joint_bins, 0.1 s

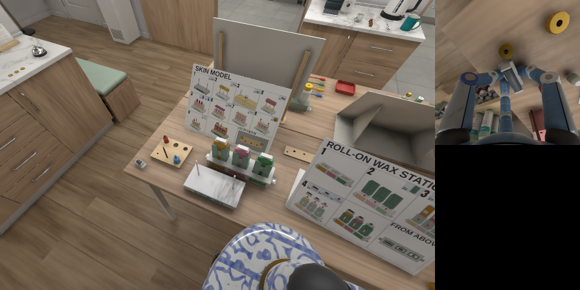R joints -84 -72 -118 75 -64 70 -62, 307 -512 14, -1 0 -100, 85 52 -1, 18, tips 0 -15 144, 22 14 146, -10 0 142. Torso joints 577. Base. Camera 6 181 731, 53 24 -81, 41 -91 0

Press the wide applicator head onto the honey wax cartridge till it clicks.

127 130 124 128 131 126 127 7 128 128 128 128 127 128 128 128 128 129 128 128 128
